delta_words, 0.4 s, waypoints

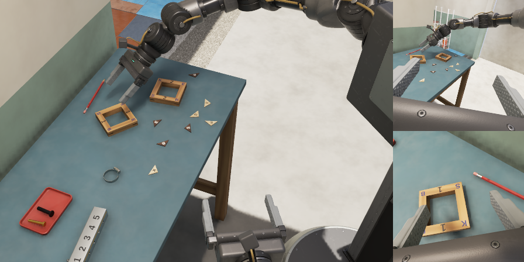R -240 930 1054, -65 65 -40, -52 0 85, 90. L 83 708 481, -14 7 99, 99 4 13, 110. Camera 1014, 1 73 69, 100 -1 0

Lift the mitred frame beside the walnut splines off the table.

R left 7 down 42 near 5 tipaway 0 close 44 L right 0
